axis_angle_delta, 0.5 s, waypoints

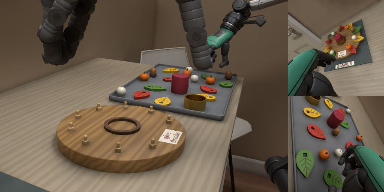R 235 -504 42, 0 -1 -100, 82 57 -1, 30, tips 16 16 107, 16 78 108, 6 44 74, -10 40 66, -21 39 60. L 440 269 232, 0 0 -100, -100 0 0, 96, tips 15 12 123, 21 -106 124, 4 -106 125, -13 -107 122, -28 -104 102. Base. Camera 416 530 282, 4 -95 -32, -100 -7 6

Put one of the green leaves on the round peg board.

right position: 1.0 -0.4 -3.0; rotation: 0.59 0.27 -0.76 1.1; gripper: 3.0; thumb: 0.0 0.0 0.0; index: 0.0 0.0 0.0; middle: 0.0 0.0 0.0; ring: 0.0 0.0 0.0; little: 0.0 0.0 0.0
left position: 0.0 0.0 0.0
base: 0.0 0.0 0.0
